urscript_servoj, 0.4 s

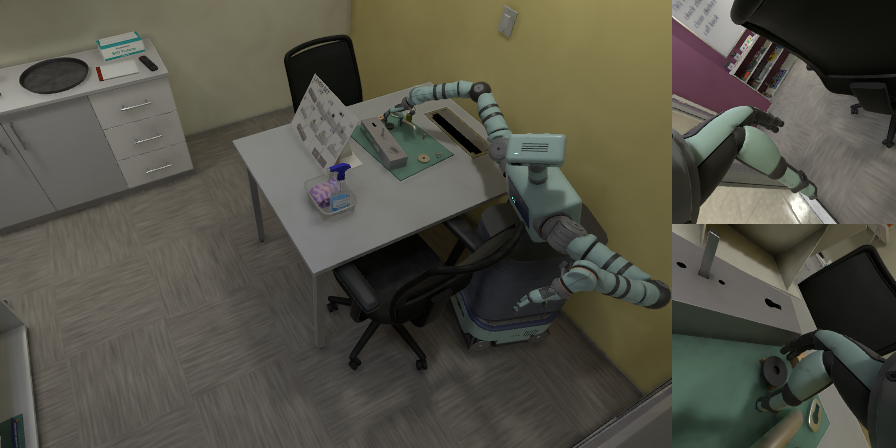R joints 64 117 -77 75 131 -36 11, 473 -712 56, 0 0 -100, 86 -51 -1, 67, tips 13 0 105, 20 79 105, 5 79 105. L joints -49 65 94 133 127 -87 39, 325 456 175, 0 0 -100, -100 0 0, 81, tips 13 10 103, 18 -89 104, 3 -89 105. Torso joints 83. Base. Camera 1088 1104 1440, -12 -65 -75, -99 16 2
servoj([1.1123, 2.0408, -1.3393, 1.3059, 2.2937, -0.6287, 0.1964]) # right
rq_move(44) # right
set_thumb([0.013, 0.000, 0.105]) # right
set_index([0.020, 0.079, 0.105]) # right
set_middle([0.005, 0.079, 0.105]) # right
servoj([-0.8630, 1.1331, 1.6363, 2.3269, 2.2158, -1.5272, 0.6779]) # left
rq_move(0) # left
set_thumb([0.013, 0.010, 0.103]) # left
set_index([0.018, -0.089, 0.104]) # left
set_middle([0.003, -0.089, 0.105]) # left
set_torso([0.083])
set_base([0.000, 0.000, 0.0000])

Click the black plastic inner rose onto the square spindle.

servoj([1.1051, 1.9420, -1.3663, 1.1781, 2.3684, -0.5982, 0.0891]) # right
rq_move(45) # right
set_thumb([0.013, 0.000, 0.104]) # right
servoj([-0.8631, 1.1317, 1.6378, 2.3276, 2.2171, -1.5281, 0.6776]) # left
